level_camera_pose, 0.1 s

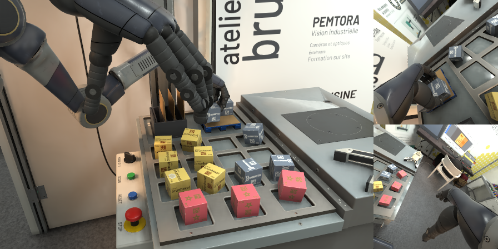R -48 117 287, 0 100 0, 100 0 -4, 96, tips 15 -12 123, 21 106 124, 4 106 125, -13 107 122, -28 104 102. L 73 367 859, 0 100 0, -98 0 -18, 42, tips 16 -18 124, 21 -75 125, 4 -75 125, -12 -75 122, -28 -71 109. Base. Camera 1157, -1 44 90, 100 2 0
R488529322500600500600500496096t500500500i500500500m500500500r500500500l500500500 L518592465500600500402500482042t500500500i500500500m500500500r500500500l500500500 B500500500

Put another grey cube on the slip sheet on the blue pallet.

L519593465500600501402500483027t500490498i500506499m500503499r500502500
